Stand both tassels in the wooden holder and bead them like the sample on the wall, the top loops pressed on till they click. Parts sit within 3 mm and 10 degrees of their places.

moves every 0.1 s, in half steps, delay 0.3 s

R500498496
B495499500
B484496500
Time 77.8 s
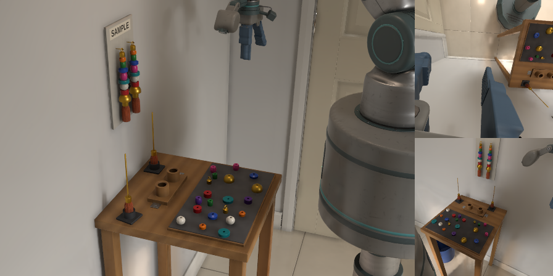C527 R532632653500600499448500415090e570507590

B468493500
B455490500
B448488500
R502496498 B447487500
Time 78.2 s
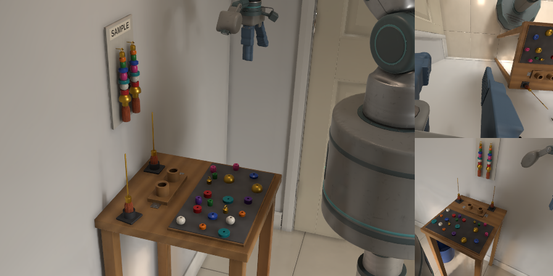C527 R535632652501600499448500415090e572507589

B452489500
B462491500
B477495500
hold
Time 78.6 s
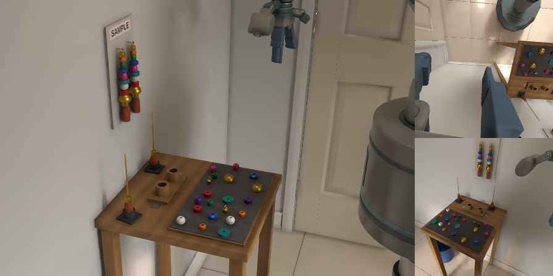C527 R558631645500600499447500415090e593506582

hold
hold
hold
hold
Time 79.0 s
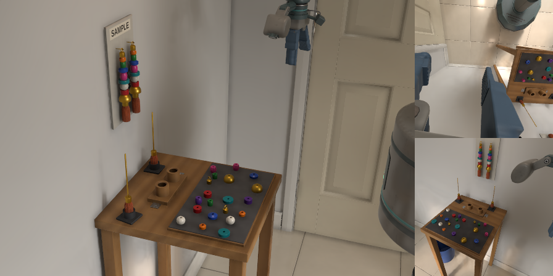C527 R565632642500600499448500415090e603507579

hold
hold
hold
R488500491502496504460
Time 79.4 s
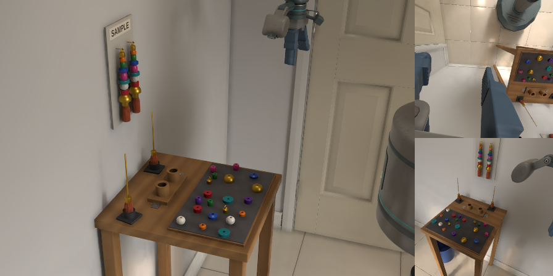C527 R565632642500600499447500415090e603507579

R475502483504492508460
R453506472504488508460
R436508463504488508460
R418514454503490510467
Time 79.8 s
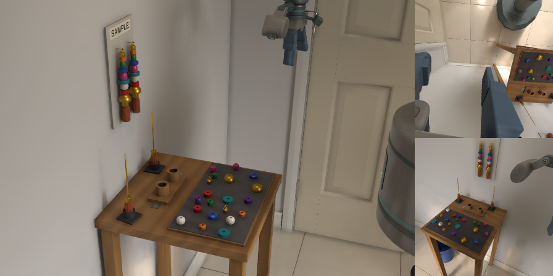C527 R562632641498600500450499413078e602506578

R408516449503490510500
R403518445503490510500
R401518445503488510500
R403518445503488510500
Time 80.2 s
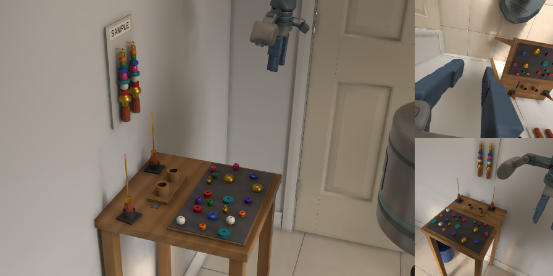C527 R546636632491600502457498410020e595507574

R405518447503490510500
R403518447503490512500
R403518447503488512500
R403520447503488510500
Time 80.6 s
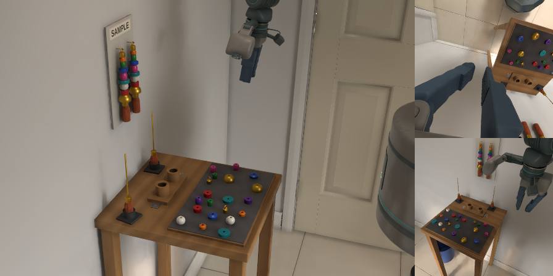C527 R525640622485599504465499406020e585511570

R403520447503490510500
R403522447503490510500
R405522447501490510500
R404524449501488512500
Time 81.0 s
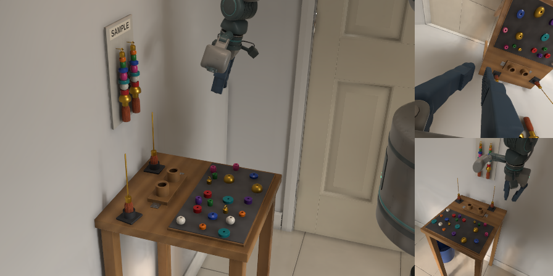C527 R503645611478597505472499404020e574517565

R408526451503488512500
R422524458503490510500
R438520469503490510500
R457516480
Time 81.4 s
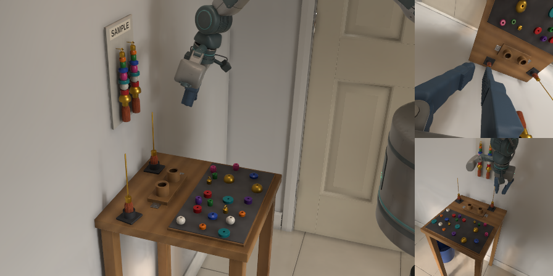C527 R485650602472596505479499402020e567524562

R473514487
R484508493
R492506496
R498502498
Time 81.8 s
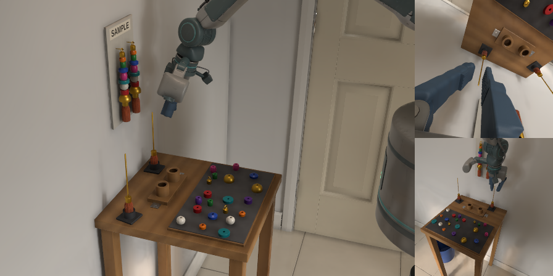C527 R473655596467594505485500401020e560532558

R500500500
hold
hold
hold
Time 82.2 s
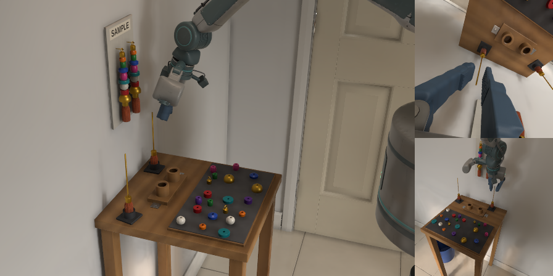C527 R470657595467594505485500401020e558535558

hold
hold
R504494498
R506494498
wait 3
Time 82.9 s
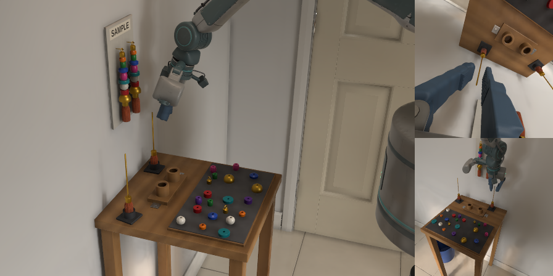C527 R471657595467594505485500401020e558534558

R498514502500500502496
R492532504
R488548503500500500500
R484554503
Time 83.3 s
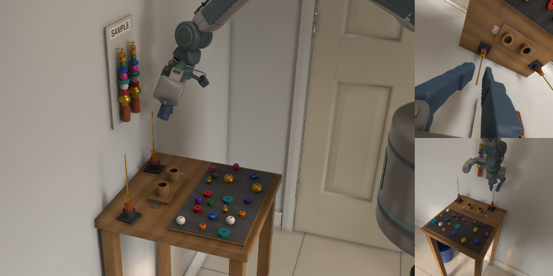C527 R471657595466594505485500401020e558534558

R484558503
R484556505
R486548503
R490536503500500502497
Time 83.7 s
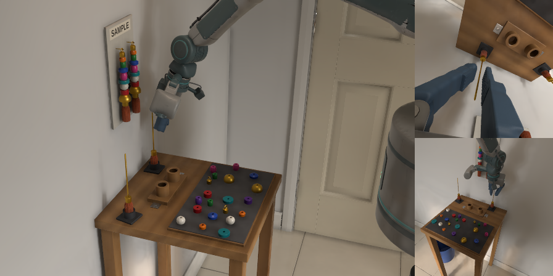C527 R467668596467594505485500401016e555543559

R494522504
R498514504
R500508504
R500504502
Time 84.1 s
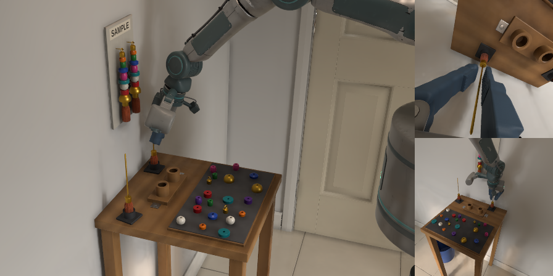C527 R464678597466594505485500401013e552556561

hold
hold
R502496500502500500487
hold
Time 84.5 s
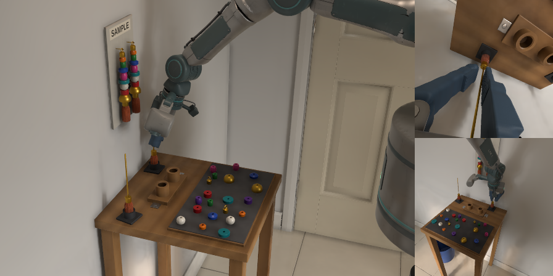C527 R463680598466594505485500401013e551558561

R502496498500500500500
hold
hold
R504490500
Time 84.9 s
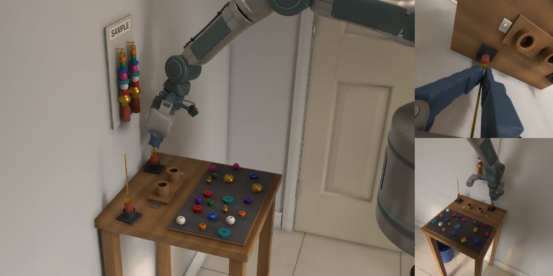C527 R463680598466594505485500401003e551558561

R504480500
R502470500
R502462498
R502456498
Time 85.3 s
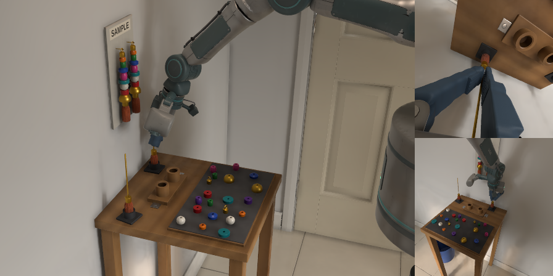C527 R464678598466594505485500401002e552556561

R506452496500498500500
R515454487500492500500
R528460471500488500500
R538472454500486500500
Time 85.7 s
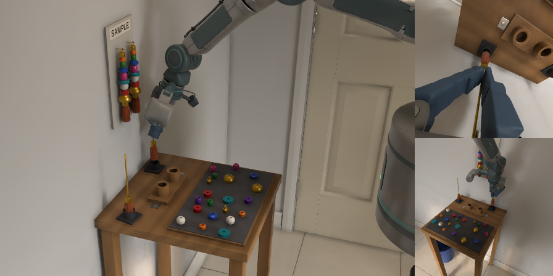C527 R464670597466594505485500401002e553550560

R547484444500484498500
R549498442498484498500
R547506448498486500500
R536510462498490500500
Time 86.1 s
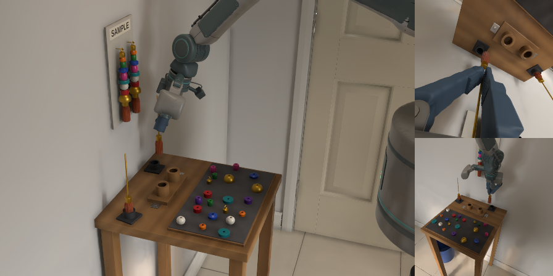C527 R470664590465594503494501400002e555541558

R525512473
R515512485
R508510492
hold
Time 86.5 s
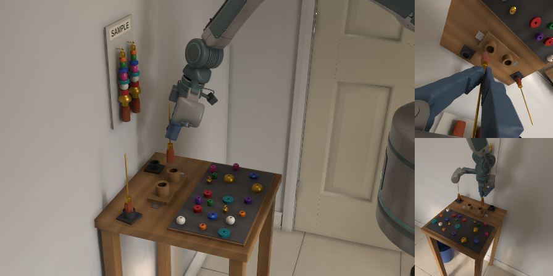C527 R478666581466594499503500400002e557533555

R502500498
hold
hold
hold
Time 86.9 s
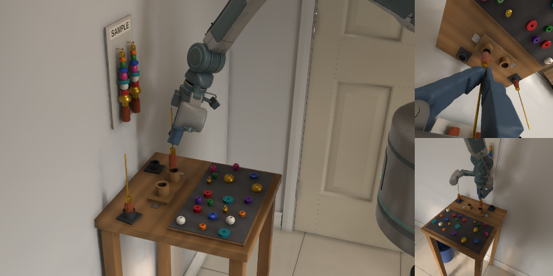C527 R479668579466594499503500400002e557534554

R504500500
R502502500
R502506500
R502508498
R502508498
R502508500
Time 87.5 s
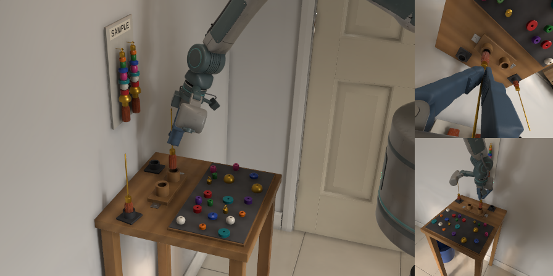C527 R479669579466594499503500400002e556535554

R502510500
R502510500
R502508500
R502508500
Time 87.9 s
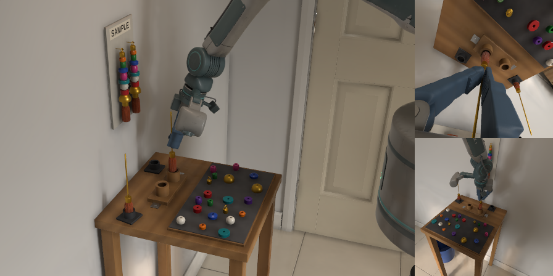C527 R479671579466594499503500400002e556536555

R502508500
R502510498
R502510498
R502510500
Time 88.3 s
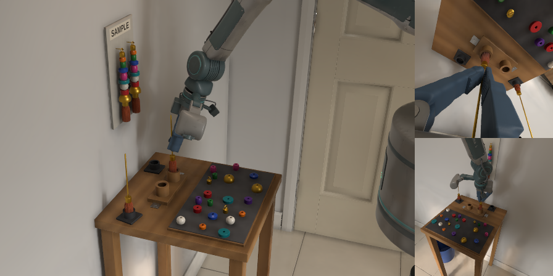C527 R479674579466594499503500400002e555538555

R502508500
R504508500
R504508500
R502508500
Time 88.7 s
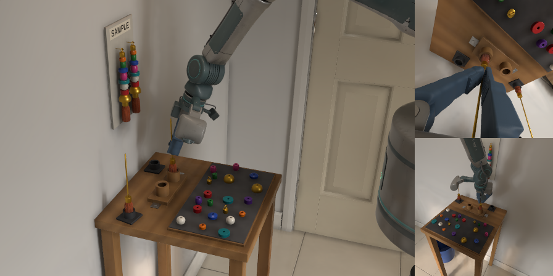C527 R479677579466594499503500400002e554540555

R502504498
hold
hold
R502502498500500500511
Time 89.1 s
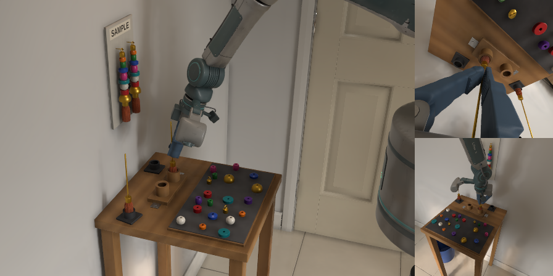C527 R479678579466594499503500400002e554542556

hold
hold
R502500500
R504494500
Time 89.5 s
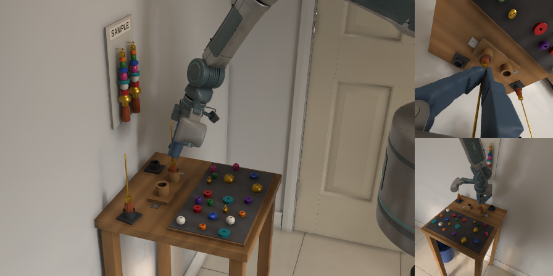C527 R479678579466594499503500400002e554542556

R506488496
R510480493
R518470491
R530458492500500500503
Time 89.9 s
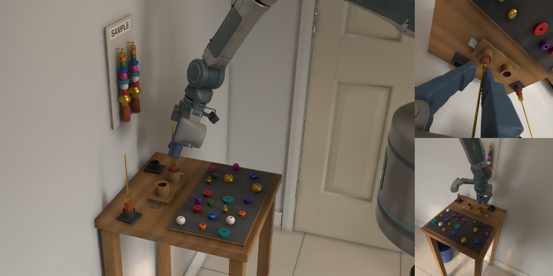C527 R479679579466594499503500400017e554542556

R541448478
R542442460
R523442435500504498500
R500446420500508496500
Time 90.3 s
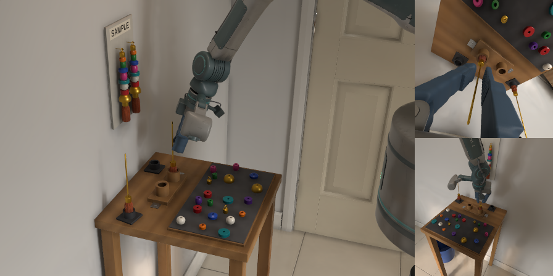C527 R483672577466594499502500400017e556535554

R479452411500510494500
R469456410498510494500
R458460414498508496500
R452466417498508496500
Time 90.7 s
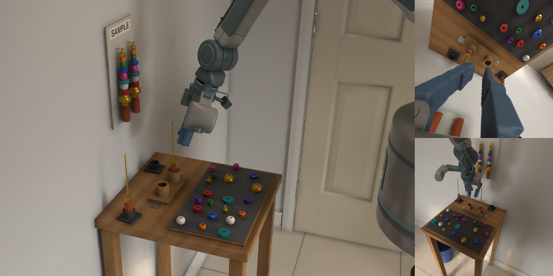C527 R485659561468595501498500400020e560521542

R444474419498510494500
R440484425498510494500
R441496441500510496500
R448508459500508498500
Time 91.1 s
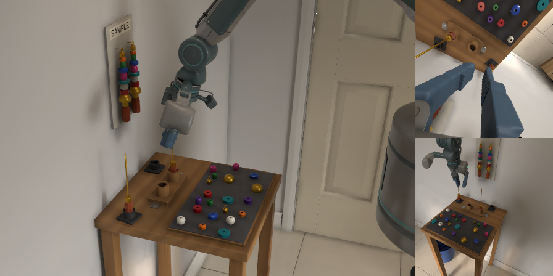C527 R476653545471596502492500400020e558520533

R461512480498506500500
R472514493
R484510499
R492506500
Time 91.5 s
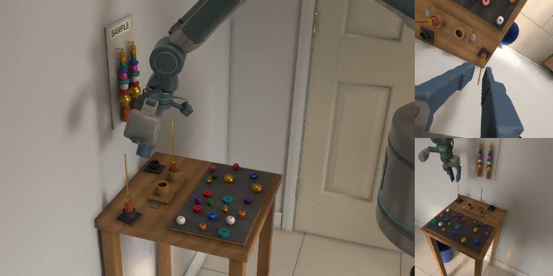C527 R463654533475597504486501401020e552527524

R498502500
R500500502
hold
hold
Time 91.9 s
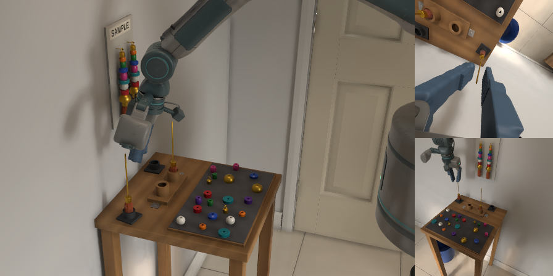C527 R459656533475597504485500401020e549532524

hold
R500514502500500500496
R496532504
R492550506
R488556507
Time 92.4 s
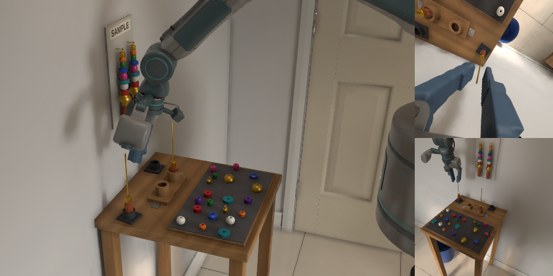C527 R459656533474597504485500401020e549533524

R488560507
R488558505
R492548506
R494536506500500502497
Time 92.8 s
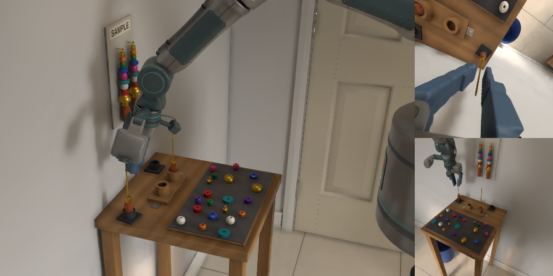C527 R456668534475597504485500401016e544544525

R496522506
R500516504
R500506504
R502502502
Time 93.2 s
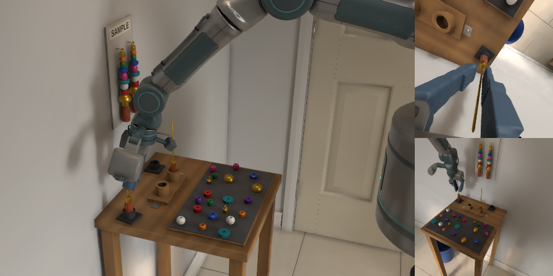C527 R454678535475597504485500401014e542552526

R502500502
R502498500500500500487
hold
hold
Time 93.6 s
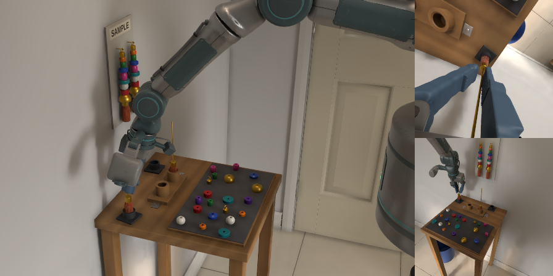C527 R453680536474597504485500401013e542554526

hold
hold
R504488502
R504480502
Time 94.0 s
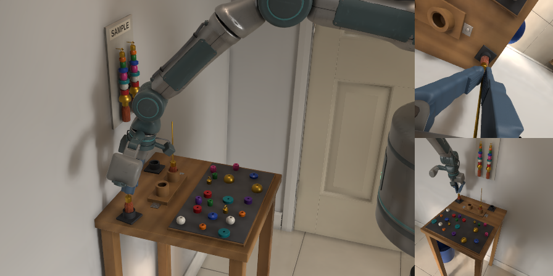C527 R453681536475597504485500401002e542555526

R504470500
R504462500
R502454500
R506452502
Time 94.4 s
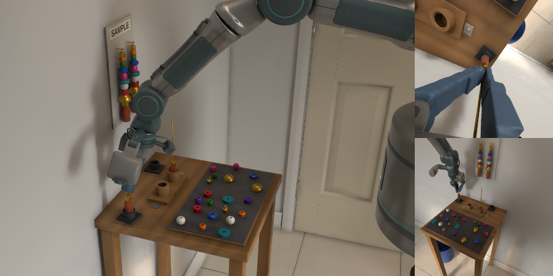C527 R454678536474597504485500401002e542552526

R515456515500504500500
R526462531500508500500
R536472544500512500500
R541482550500512498500
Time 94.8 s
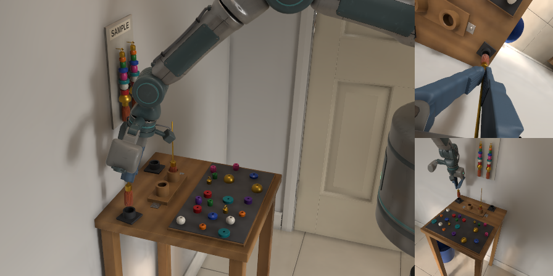C527 R454669537474597504484500401002e545544526

R545492554500512498500
R545496554500512500500
R545502554500512500500
R541506552502512500500
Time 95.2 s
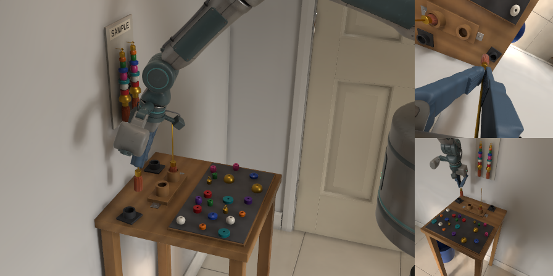C527 R460665545475597506477500403002e547539530

R534510542
R525510527
R515508515
R510508509
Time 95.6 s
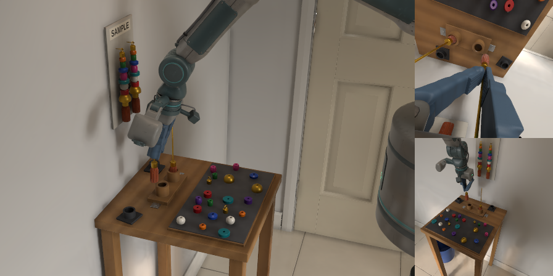C527 R469666556475597508469500405002e550534536

R506504504
hold
hold
R502498500
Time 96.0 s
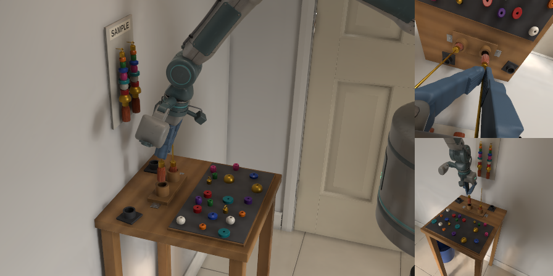C527 R473669560476597509468500405002e551535538

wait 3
R504498500
R504502502
R504506502
R504508502
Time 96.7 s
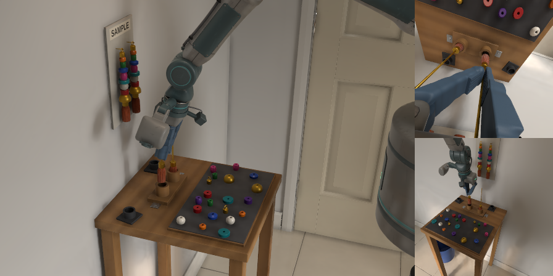C527 R472669560476597509468500405002e550535538

R504508502
R502508502
R502508500
R502508500
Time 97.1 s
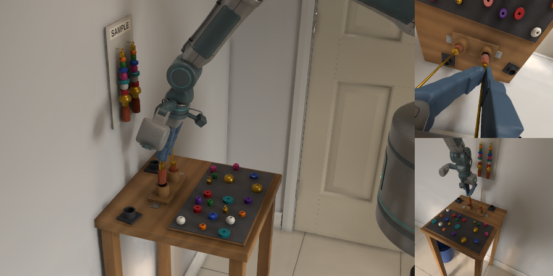C527 R473671560476597509468500405002e550537539

R504508500
R504508500
R504508500
R502508500
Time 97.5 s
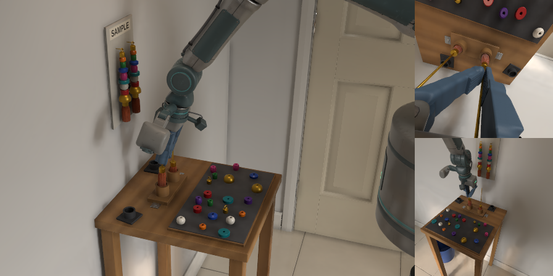C527 R473673560476597509468500405002e549538539

R502508500
R502508500
R502508500
R502508500
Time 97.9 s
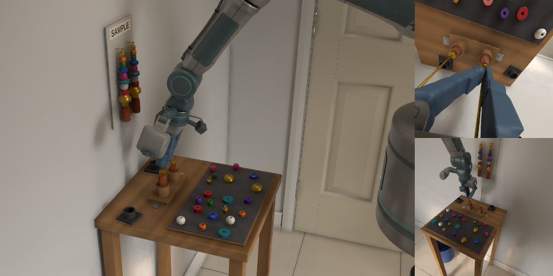C527 R473675560476597509468500405002e549540539

R504508500
R504506502
hold
R502498500
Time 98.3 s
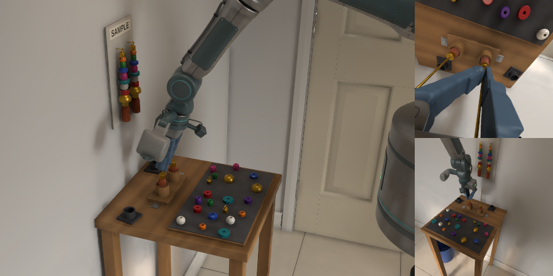C527 R473678560476597509468501405002e548542539

hold
R502498500500500500511
hold
hold
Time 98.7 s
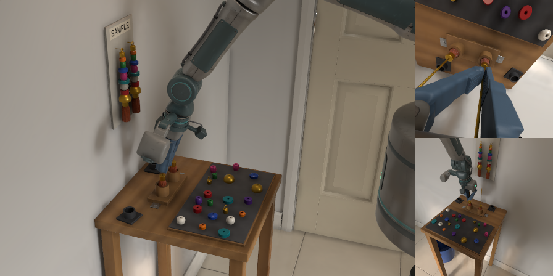C527 R473679560476597509468500405002e548543539

hold
R504496500
R504492498
R504484494
